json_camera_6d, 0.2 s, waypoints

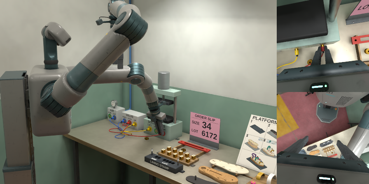R -98 -132 1525, -1 97 23, -25 -23 94, 128. L 153 276 2179, 25 84 48, 72 17 -67, 14. Base. Camera 832, 0 -97 -23
{"right": {"position": [-0.098, -0.132, 1.525], "rotation": [-0.969, 0.052, -0.240, -0.246, -0.228, 0.942], "gripper": 0.128}, "left": {"position": [0.153, 0.276, 2.179], "rotation": [0.649, -0.508, 0.567, 0.720, 0.168, -0.673], "gripper": 0.014}, "base": [0.000, 0.000, 0.000]}

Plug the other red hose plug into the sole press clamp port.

{"right": {"position": [-0.099, -0.132, 1.525], "rotation": [-0.969, 0.053, -0.240, -0.246, -0.229, 0.942], "gripper": 0.128}, "left": {"position": [0.151, 0.275, 2.178], "rotation": [0.647, -0.517, 0.560, 0.720, 0.170, -0.673], "gripper": 0.000}, "base": [0.000, 0.000, 0.000]}
